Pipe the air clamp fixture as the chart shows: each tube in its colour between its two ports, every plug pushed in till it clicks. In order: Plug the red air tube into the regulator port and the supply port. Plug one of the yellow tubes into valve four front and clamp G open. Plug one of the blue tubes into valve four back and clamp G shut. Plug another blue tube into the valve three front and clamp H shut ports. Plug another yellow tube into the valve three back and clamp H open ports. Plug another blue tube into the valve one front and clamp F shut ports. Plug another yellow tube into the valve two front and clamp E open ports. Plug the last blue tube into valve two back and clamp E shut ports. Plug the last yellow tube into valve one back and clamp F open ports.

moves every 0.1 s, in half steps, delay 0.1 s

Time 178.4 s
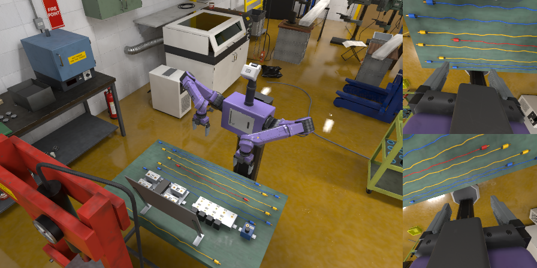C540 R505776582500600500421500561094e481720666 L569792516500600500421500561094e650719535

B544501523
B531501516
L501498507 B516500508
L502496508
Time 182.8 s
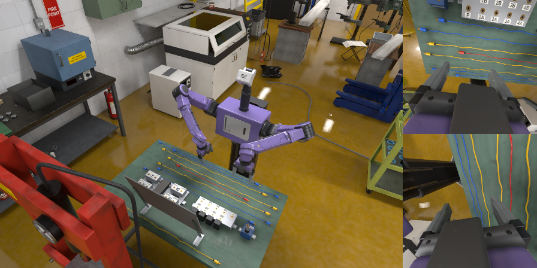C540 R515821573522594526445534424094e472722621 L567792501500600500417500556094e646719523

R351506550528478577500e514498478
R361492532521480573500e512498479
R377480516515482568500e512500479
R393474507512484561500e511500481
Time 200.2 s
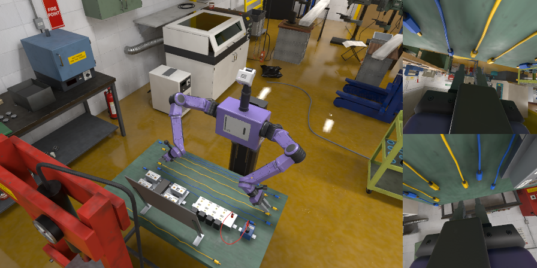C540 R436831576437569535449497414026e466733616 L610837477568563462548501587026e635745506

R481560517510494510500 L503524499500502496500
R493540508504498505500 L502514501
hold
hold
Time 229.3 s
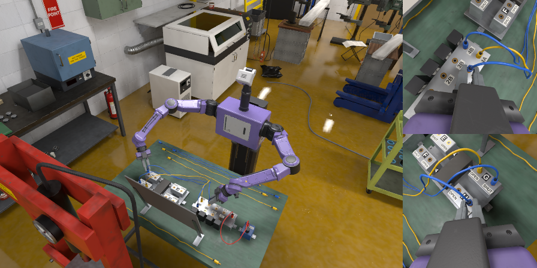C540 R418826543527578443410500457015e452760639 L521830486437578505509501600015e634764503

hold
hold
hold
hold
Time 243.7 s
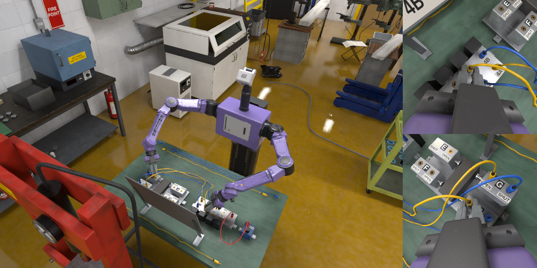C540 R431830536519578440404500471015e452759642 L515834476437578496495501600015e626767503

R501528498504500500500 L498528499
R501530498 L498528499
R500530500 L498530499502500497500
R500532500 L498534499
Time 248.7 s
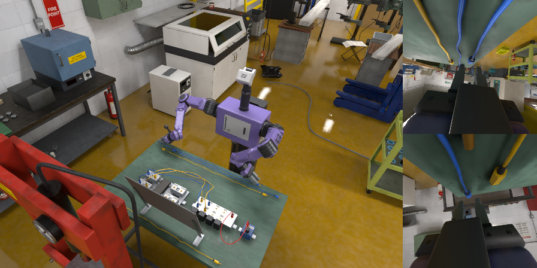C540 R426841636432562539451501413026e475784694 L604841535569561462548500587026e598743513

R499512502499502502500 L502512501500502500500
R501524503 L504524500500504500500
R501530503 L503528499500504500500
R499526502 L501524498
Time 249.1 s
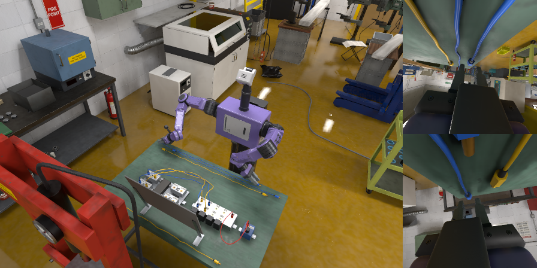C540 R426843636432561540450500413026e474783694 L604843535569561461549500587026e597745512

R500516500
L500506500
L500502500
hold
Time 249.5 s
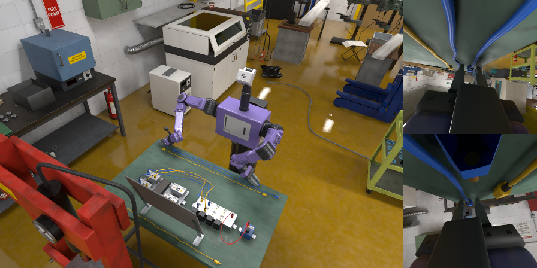C540 R426846637432561540450500413026e472782692 L604846534568561461550500587026e596747512

hold
R502500501498500499475 L500500500500500500474
hold
hold
hold
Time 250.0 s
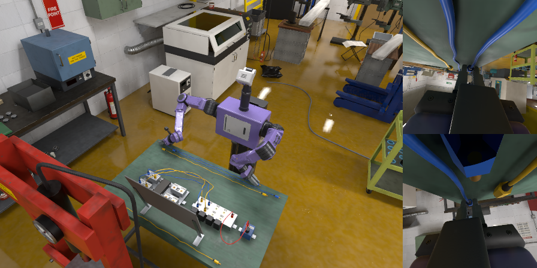C540 R426846637432562539450500413015e473782693 L604846534568561460550500587015e595747512

hold
hold
R504478477495504497500e490500490 L491484488502498505500
R508454452489508491500e479498479 L480466475502496513500
R513428427480512487500e467488468 L469448462503492523500e588446485
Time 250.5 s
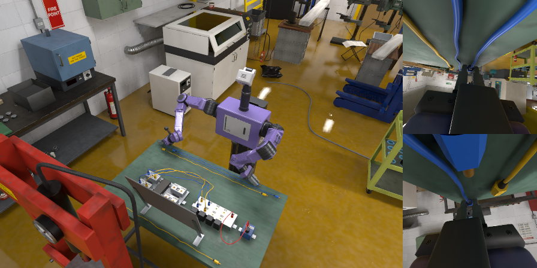C540 R427845635433563539449499414015e472782693 L603845533567563461550500587015e596746512

R517416416475514484500 L464440457503488531500
R520410410470516481500 L461436455505486537500
R521410409468518480500 L459434454504486539500
R520410406466518479500 L457434453504486539500e623474505
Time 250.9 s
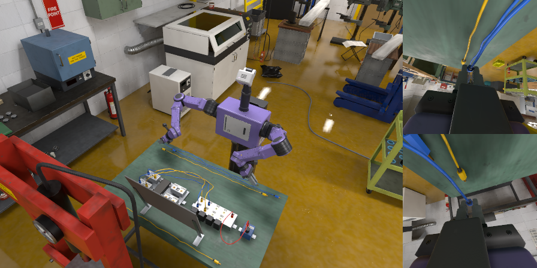C540 R430830619444576533441491420015e465777686 L596834526556576468542507590015e615736510

R522412403467518477500 L456434452504486539500
R526418396467518477500 L455436450506484538500
R531424391466518479500 L451438448506484538500
R536432385466518479500 L450440447505484540500
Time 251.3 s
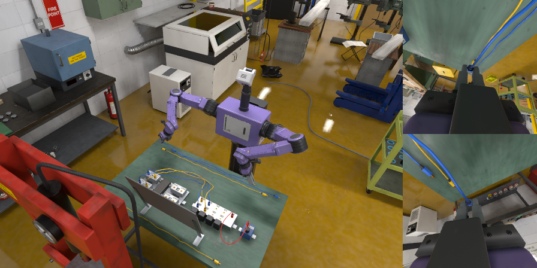C540 R434814602458588522430484430015e458761675 L588822517538589475531513594015e637732512

R540440383464518478500 L446442445504486539500e567520507
R545450378464516478500 L445444442504486539500
R550460377464516478500 L444450441504486539500
R555468373464516478500 L438456438505486540500
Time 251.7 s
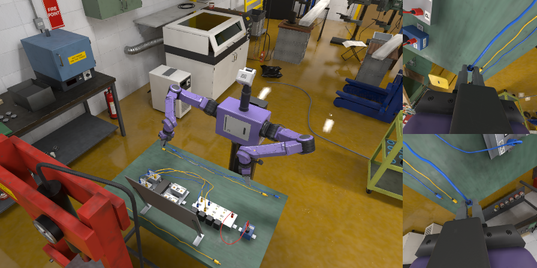C540 R442803580472596507421481442015e457745662 L578811506517597481518516597015e649735514

R556478371464518478500e500470429 L435462436504486541500
R559486370464518478500e500480429 L432470433504484541500
R560492371464518478500e501488432 L431478432504484541500
R562496372463518480500e503492433 L429488431505484540500
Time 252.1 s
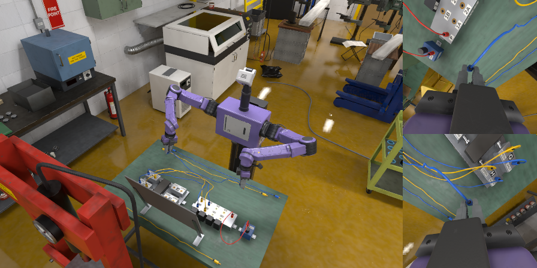C540 R453799557485598489412482456015e457738648 L567804494494599484504516599015e652738514

R562498372463518480500e503498433 L428498432505486540500
R562500372463518480500e506502432 L428508432503486540500
R562504372464516478500e507506430 L430518433504486541500
R561512374464516478500e508512431 L436536439504486541500
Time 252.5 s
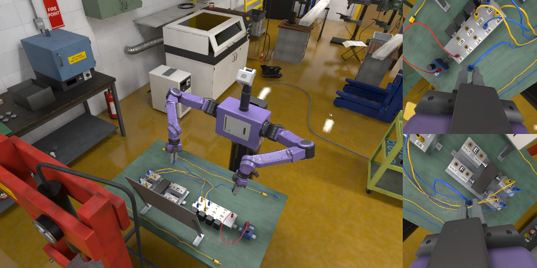C540 R464799534495595470406486470015e459736635 L553804482472595486491512599015e650742511

R558524379463518480500e507520433 L446552449504486541500
R548552398463518480500 L462572470504484541500
R536580424465518481500 L478582486505484540500
R521598454467516482500 L488584500504488534500
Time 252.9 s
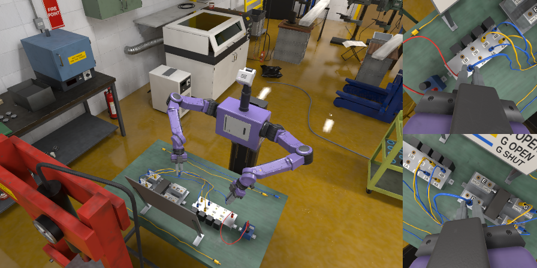C540 R474805513503587450402493483015e460739623 L544814473450585485479505598015e649750508

R509600480472512484500e485550494 L494578503502492524500e517546498
R503590495481508489500e486548497 L497568505501496514500
R499576502e492536493 L499554506
R499548502 L500534504
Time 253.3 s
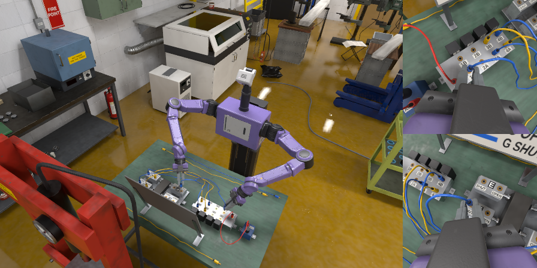C540 R476822509506578438400500491015e458747620 L543827472439578483474501597015e652758508

L501516503
R502504501
hold
hold
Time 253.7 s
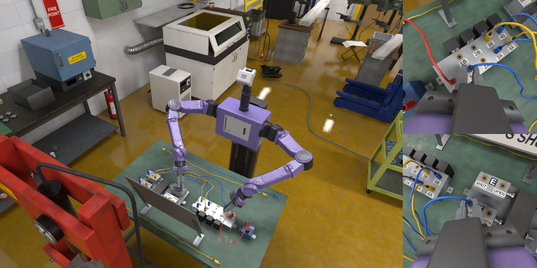C540 R476826509506578437400500491015e458750619 L543830473439577483474501597015e652760508

hold
hold
hold
hold
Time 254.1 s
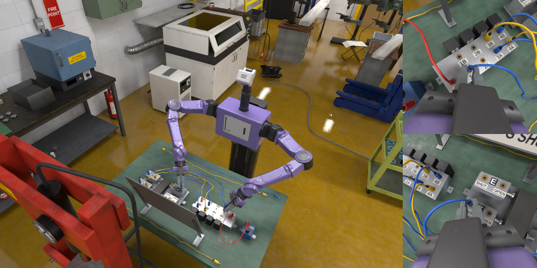C540 R476826509506578437400500491015e458750619 L543830473439577483474501597015e652760508

hold
hold
R500504500 L500506500
R500508500 L500512500501500498500
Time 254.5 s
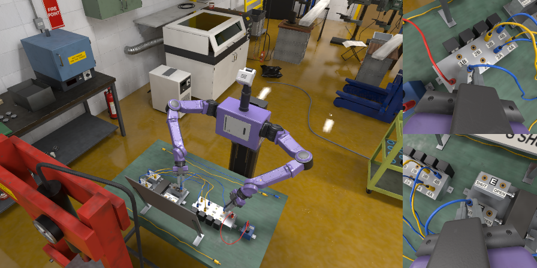C540 R476826509506578437400500491015e458750619 L543830473439577483474501597015e652760508

R500518500 L500520500
R499522502 L500522500
R499518502 L502518501
R499510502502500501500 L502510501
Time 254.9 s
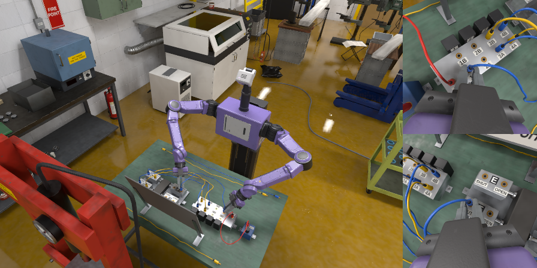C540 R476829509506577437400500491015e458751618 L543833473439578483474500597015e651760507

R500506500
R500504500
hold
R500504500
R500512500503500499500 L500512500
R500520500 L500520500502500497500
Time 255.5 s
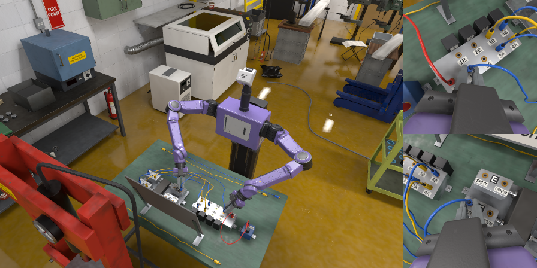C540 R476830509506578437400500491015e458751618 L543834473439578483474501597015e651761507

R500526500 L500526500503500495500
R498526499505500498500 L500528500
R498530499505500498500 L500530500
R498532499 L500532500
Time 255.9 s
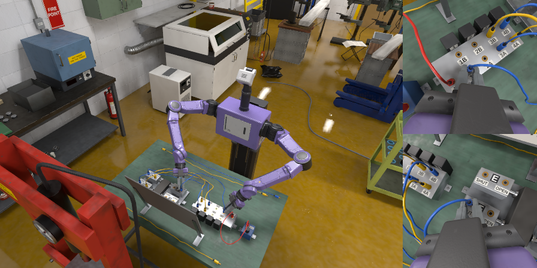C540 R476831509506577437400500491015e458751617 L543835473440578483474501597015e650761507

L498528499
hold
hold
R498516499504500500500 L498516499502500497500
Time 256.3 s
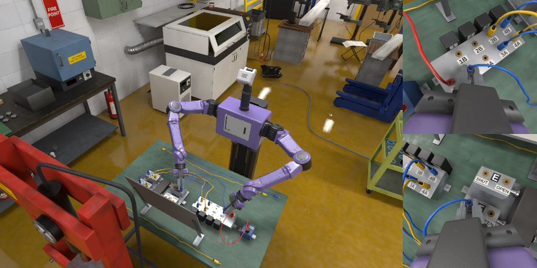C540 R476832509506577437400500491015e458752617 L543836473439577483474501596015e649761506

R499510497502500501500 L498510499
R499504497500500500500 L498506499501500498500
R499502497500498500510 L498502499500500500510
R499500497500498500508 L498502499500500500508
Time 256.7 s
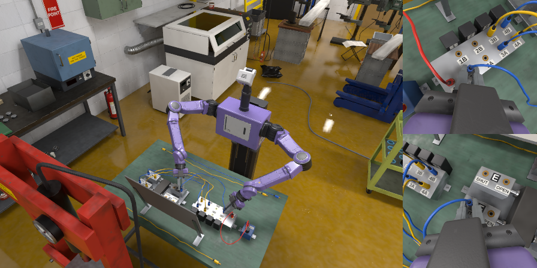C540 R476832509506577437400500491015e458752617 L543836473439578483474501596015e650761507

R499500497 L498500499
hold
R500494504e496502507 L502496501
R498476520e492490527 L513482505
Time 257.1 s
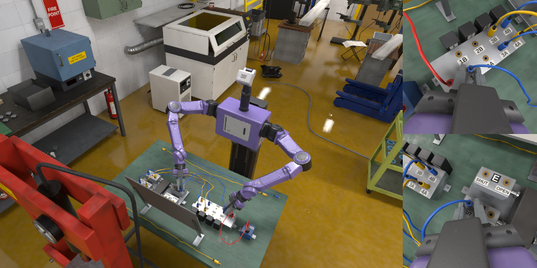C540 R476833509506577437400500490023e458752617 L543837473439578483474500596023e650761507

R495452538502500501500e488480546 L527464508499502497500
R493432553511494509500e493464549 L539450512497504489500
R493422558523488515500e501454544 L542442514496508479500
R488418558532484520500e508450532 L541438513495512468500
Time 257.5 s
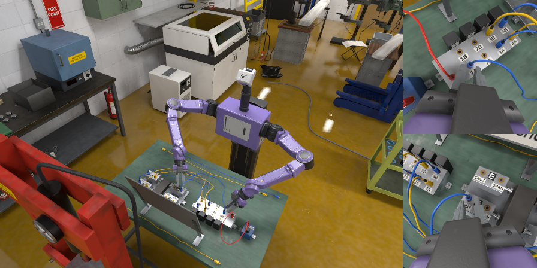C540 R475826515505579438401499490023e457748624 L547831474441579483475502597023e654759509

R483420559535482519500 L537436512496514461500
R473436570535482519500 L533434514496516459500
R464456585535480519500 L537438520496516459500
R459476598536480522500 L548450529496516459500e493466505
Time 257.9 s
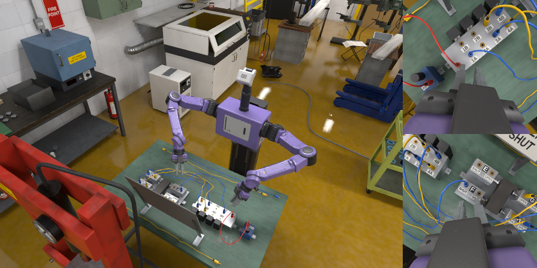C540 R472811526500589455403489478023e458740630 L554820476457589485484509598023e656753510

R456490604536482522503 L560464536496516459503e501474507
R456500604536482522500 L568482538494514458500
R454508603537482520500e497500542 L572494540494514458500
R453512604537482520500 L573506541494514458500
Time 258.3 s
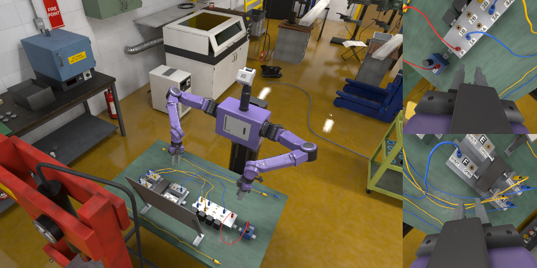C540 R464808544492596474408482464026e458737639 L564812482479597485497515599026e656747512

R453516604536482522500 L574510544496516459500
R453516604536482522500 L574514544497516457500
R454516603537482523500 L575516542497514457500
R452516602537484523500e500510537 L572518540495514456500e493486501
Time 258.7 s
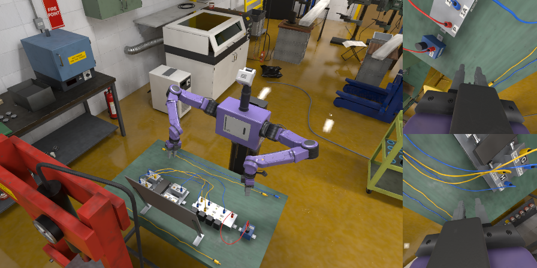C540 R456811563480598493416480450026e458737647 L577814490503598482510518598026e657744513

R451518601536484522500 L570520539494514458500
R452520602536482522500 L567524540494516458500
R452524602536482522500 L567528540496516459500
R456526599536482522500 L565532539496516459500
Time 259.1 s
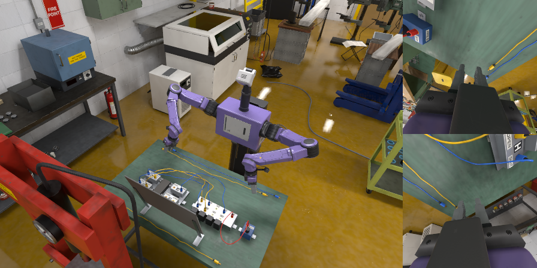C540 R447814581467594511425481437026e457740655 L590817497526594477524517596026e656742514

R459532598536482522500e498532540 L564536538496514459500
R461538595536482522500e496538537 L557540537494514458500e444486485
R466546591536484522500e496540532 L551544535494514458500e429492479
R471554585536484522500 L546550532496516459500
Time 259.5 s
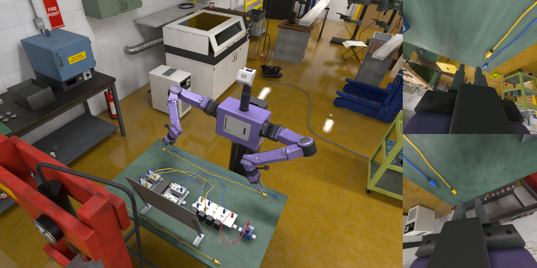C540 R439819599452584526435486425026e457746663 L602824504547583471537512592026e650739512

R479564575536482522500 L539552529495514460500
R487568559532484520500 L532552525495514463500
R495568545529486518500e486500451 L523550520497512469500
R501564531521490512500e485504448 L516546516498508478500
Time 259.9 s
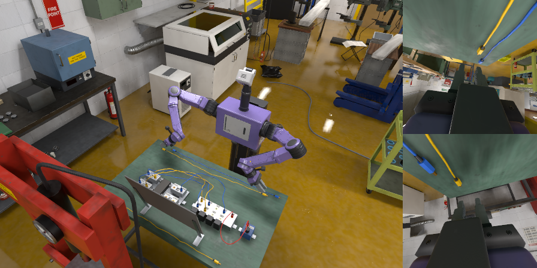C540 R435830612438570536445495417026e456750664 L609833510563568463548504588026e632739508

R507556520512492507500 L511542513
R506536510505496503500 L507526508
L504512505
L502502501
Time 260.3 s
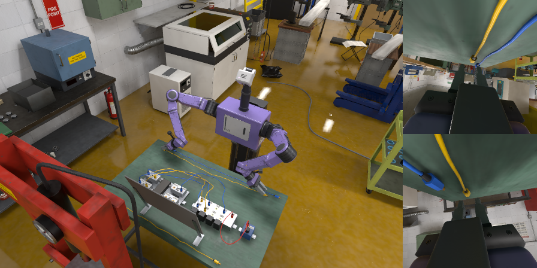C540 R435841617432562540450500414026e454751655 L611841512568561460551500586026e622744506

hold
hold
R500508500500516500500 L502512501e499514497
R501516498500530500500 L503524502e497524494
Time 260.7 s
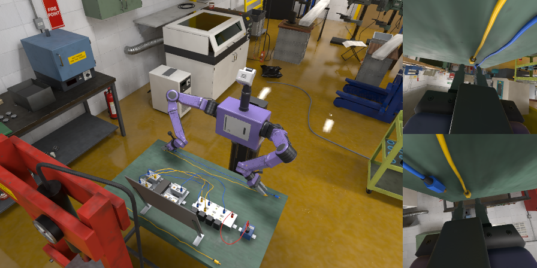C540 R435841617432562539450500414026e454751655 L612841513568561460551500586026e622745506

R502526497502528501500 L503530502e495528493
R502530497500516500500 L501526498
R501522498 L500516500
hold
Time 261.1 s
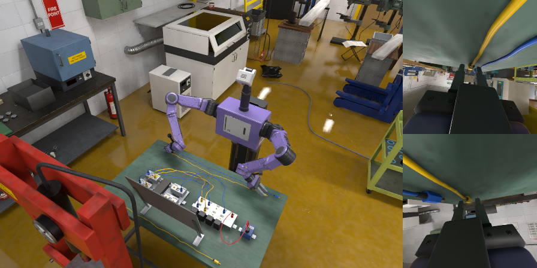C540 R435845617439561550438501422026e453751646 L612846513568561460551500586026e621749505

R501502503
hold
R499502502500500500475 L500500500500500500475
hold
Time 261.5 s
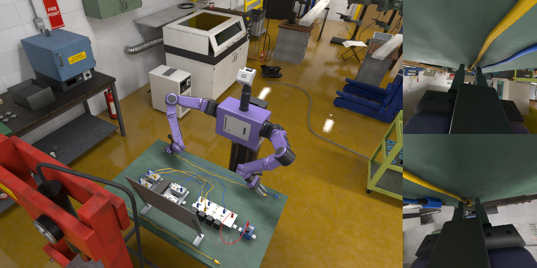C540 R435846617439562549437500422025e453751645 L612846513568561460551500586026e621749505

hold
hold
hold
hold
R503476483495504497500 L489480496502498505500
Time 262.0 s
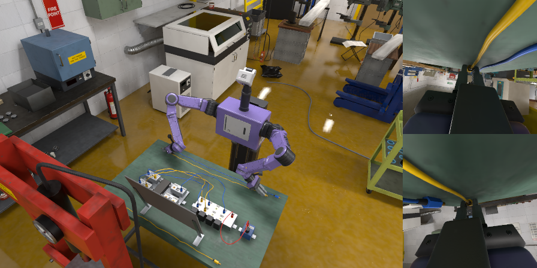C540 R435846617439562549437500422015e453751645 L612846513568561460551500586015e621749505

R506450464487508495500 L477458492502494513500
R510424446476514494500e510468531 L466436488503490523500e564452513
R513412439470520492500e511470538 L460428485503486531500e584456517
R513406432465522489500 L457424483503484536500
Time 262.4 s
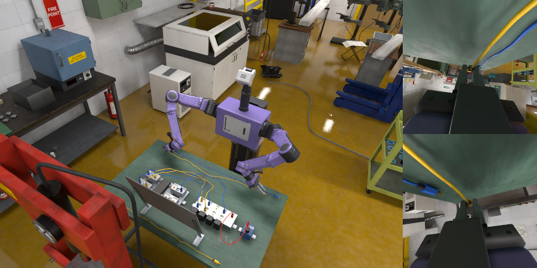C540 R436837610444569546432494427015e454748648 L608838511563568464547503588015e627744506

R513406427463522488500 L452424483504484539500
R513410423463522488500 L449426481504484539500
R514414418463524488500e511470501 L445426479504484539500e570488523
R516420410463524488500 L442430477504484539500
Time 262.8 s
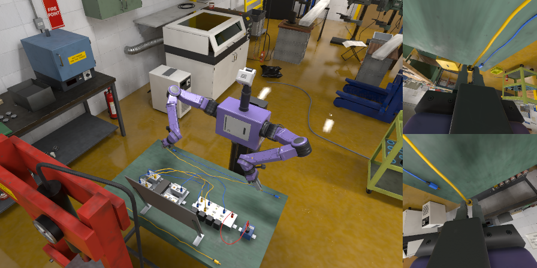C540 R439820596455582536422484440015e456742653 L599824508548583471536512593015e643737511

R517426404462524490500 L437434474504484539500
R516436397462522490500 L431440471504484539500
R516444390460522489500 L425444470505484540500
R516454385461522488500 L420450467505484540500
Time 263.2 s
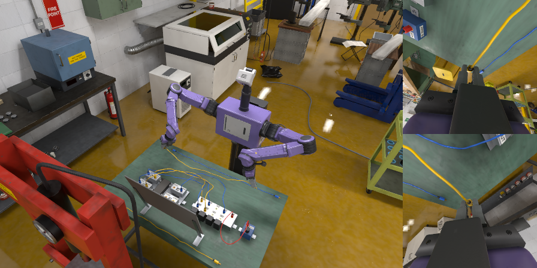C540 R442807578466591521413477457015e458736649 L587812503529593477522517596015e651736514

R516462381460522489500e505490450 L417458465505484540500e500510496
R518472377460522489500e504498447 L413468463503484540500e491512491
R517480375460522489500e503502445 L410476461503484540500e486514488
R518488373460522489500 L407484462503484540500e480514487
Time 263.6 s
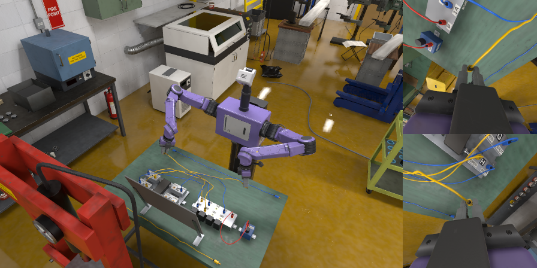C540 R446800556474597503406476476015e460733639 L572805497507598482508518598015e651737513

R516494374460522489500 L405492461504484541500
R516500372460522489500 L403500460504484541500
R516500372458522488500 L404504458504484541500
R516504372460522489500 L406510459503484540500
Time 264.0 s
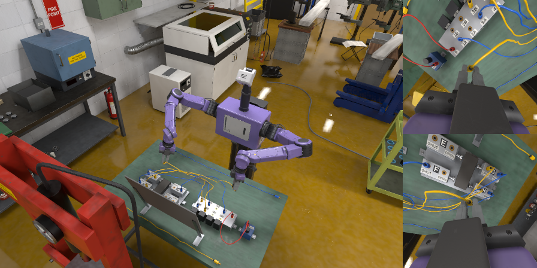C540 R449798533481597483402479496015e462733627 L554803489484597484493515599015e646739511

R516506374460522489500e511524440 L410518461503484540500e474532481
R515516375460522489500e512530438 L415534464502484542500
R513532382459524491500e512536442 L426550468503484543500
R510558405459524491500 L448570478504484541500
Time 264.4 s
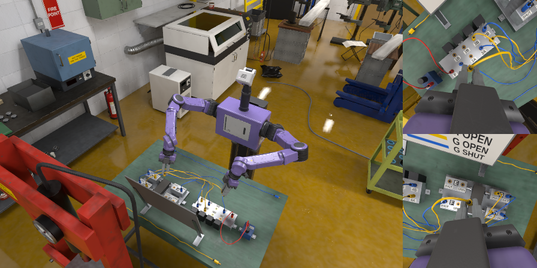C540 R452800510484591462402488514015e464737615 L538807482462591483480510597015e641744508

R507582430459522491500 L470580488504484539500
R503596463464520491500 L487584499502486533500
R502598485470516492500 L495580504502490526500
R498588499481510494500e491530495 L499570506502494517500
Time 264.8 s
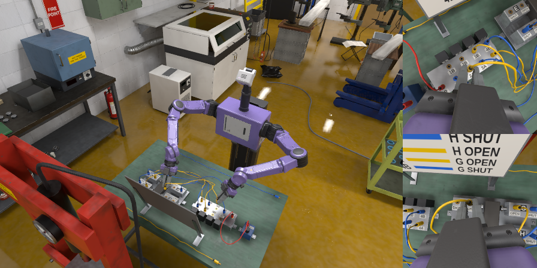C540 R454814497482581444404499530015e465743608 L532821479444581480469502595015e642753506

R500576504e492532493 L500560504
R498550503 L501540503
hold
hold
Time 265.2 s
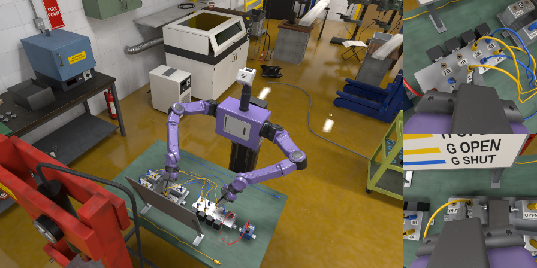C540 R453826497482578440405503532015e464748607 L532830480440578480467500594015e642757505

hold
R502504501501500503500 L503506499
R503510499 L503512499499500497500
R503518499 L503522499
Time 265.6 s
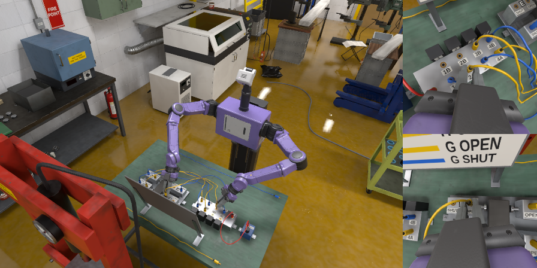C540 R454826498482578440405502532015e464749607 L532831480440578479467500594015e642758505

R501522498 L502524501
R500518500 L501520503
L501512503
hold
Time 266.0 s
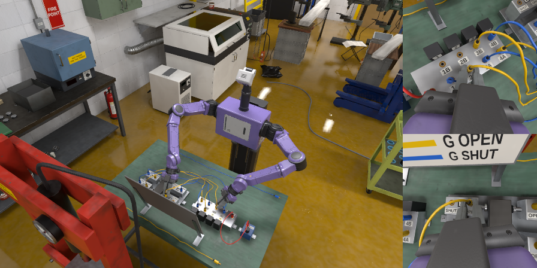C540 R454829498481578440405502532015e465749606 L532834480441578479467501594015e641759505

hold
R502512501 L502514501504502497500e498508499
R501520498504500497500 L500522500e497514498
R501528498505500496500 L500528500505500496500
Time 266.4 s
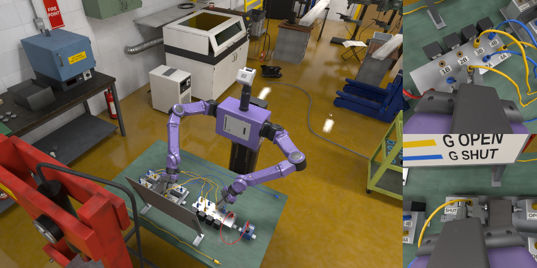C540 R454830498481577440405502532015e465750606 L532834480441578479467500595015e641759504

R501528498 L500528500
R503532499 L500532500
R501534498 L500534500
hold
